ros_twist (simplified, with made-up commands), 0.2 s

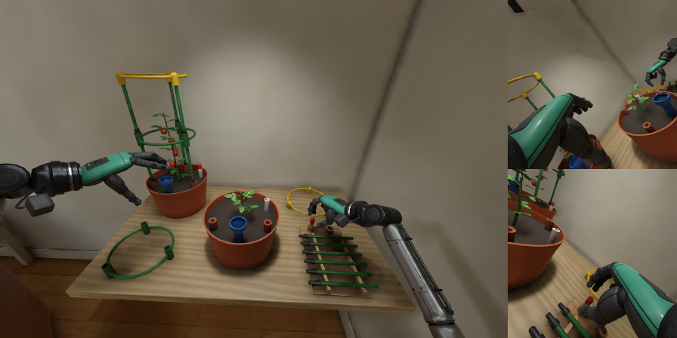R 628 -262 119, 29 23 -93, 91 23 34, 32, tips 15 23 125, 24 70 125, 6 70 126, -10 40 66, -21 39 60. L 587 229 307, 41 -45 -79, -54 59 -61, 96, tips 15 9 124, 21 -102 125, 4 -103 125, -12 -103 122, -27 -98 105. Base. Head -4 19. Camera 175 -7 574, 87 -7 -49, -7 -100 1

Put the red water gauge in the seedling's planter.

right_twist: {linear: {x: 0.060, y: -0.076, z: -0.046}, angular: {x: 0.50, y: 0.25, z: -0.50}}
right_gripper: {position: 0.032}
right_thumb: {thumb_x: 0.000, thumb_y: 0.000, thumb_z: 0.000}
right_index: {index_x: 0.000, index_y: 0.000, index_z: 0.000}
right_middle: {middle_x: 0.000, middle_y: 0.000, middle_z: 0.000}
right_ring: {ring_x: 0.000, ring_y: 0.000, ring_z: 0.000}
right_little: {little_x: 0.000, little_y: 0.000, little_z: 0.000}
left_twist: {linear: {x: 0.000, y: 0.000, z: 0.000}, angular: {x: 0.00, y: 0.00, z: 0.00}}
left_gripper: {position: 0.096}
left_thumb: {thumb_x: 0.000, thumb_y: 0.000, thumb_z: 0.000}
left_index: {index_x: 0.000, index_y: 0.000, index_z: 0.000}
left_middle: {middle_x: 0.000, middle_y: 0.000, middle_z: 0.000}
left_ring: {ring_x: 0.000, ring_y: 0.000, ring_z: 0.000}
left_little: {little_x: 0.000, little_y: 0.000, little_z: 0.000}
cmd_vel: {linear: {x: 0.000, y: 0.000}, angular: {z: 0.00}}
head: {pan: 0.00, tilt: 0.00}
